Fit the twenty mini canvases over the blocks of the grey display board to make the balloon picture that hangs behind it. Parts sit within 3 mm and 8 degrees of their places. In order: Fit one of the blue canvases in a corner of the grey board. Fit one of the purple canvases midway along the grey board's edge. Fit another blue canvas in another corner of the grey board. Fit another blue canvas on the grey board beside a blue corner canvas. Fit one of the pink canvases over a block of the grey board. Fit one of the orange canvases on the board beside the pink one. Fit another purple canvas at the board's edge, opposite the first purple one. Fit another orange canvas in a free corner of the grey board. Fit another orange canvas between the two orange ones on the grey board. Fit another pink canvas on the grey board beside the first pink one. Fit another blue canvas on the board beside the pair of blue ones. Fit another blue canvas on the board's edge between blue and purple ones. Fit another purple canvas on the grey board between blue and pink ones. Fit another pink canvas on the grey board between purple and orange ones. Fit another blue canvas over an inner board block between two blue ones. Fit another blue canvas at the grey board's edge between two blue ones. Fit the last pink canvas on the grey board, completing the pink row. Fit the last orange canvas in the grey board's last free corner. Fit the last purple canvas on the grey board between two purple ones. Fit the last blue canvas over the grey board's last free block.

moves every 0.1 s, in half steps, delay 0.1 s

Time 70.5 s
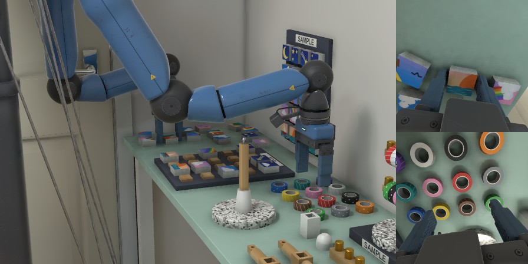C515 R565625606500600500533500406094e486578603 L476640740500600500408500460045e405589703

L500498500500500500460
L500500500500500500490
L500494500500500500490
L500474500500500500490
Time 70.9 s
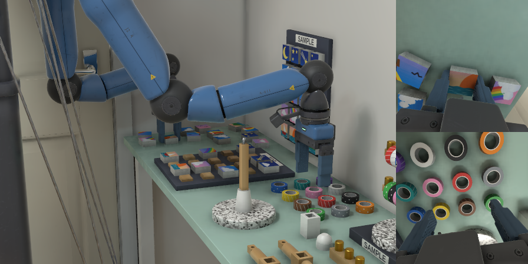C515 R565625606500600500533500406094e486578603 L476640740500600500408500460041e406589703

L500452498500498500500
L501436486500492500500
L502434466500480500500
L504454435500462500500
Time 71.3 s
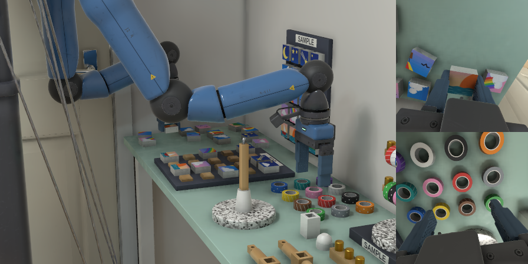C515 R565625606500600500533500406094e486578603 L476629738500600500411500455041e406589703

L508480410500448500500
L510494392498438500500
L510500381498430500500
L511502379498428500500
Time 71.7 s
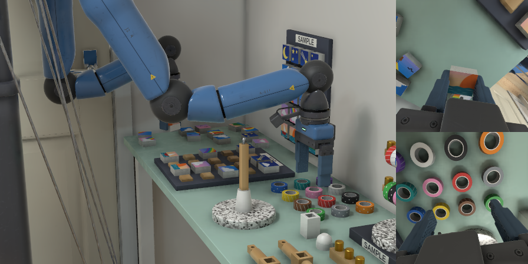C515 R565625606500600500533500406094e486578603 L478624718500600501436501423041e403589703

L511502379498428500500
L513502378496426499500
L513502378496428499500
L511506386498432500500
